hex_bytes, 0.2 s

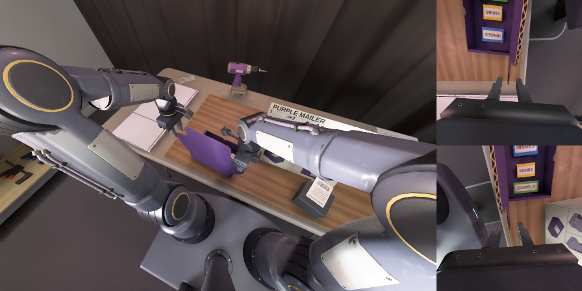R 94 535 247, 0 100 0, 50 0 86, 35. L -178 534 403, 0 100 0, -49 0 -87, 30. Base. Camera 761, 0 85 53, 100 0 0

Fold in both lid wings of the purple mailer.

8088018E1800800800B4E7F77FD8E87F380A7FFC13800800800
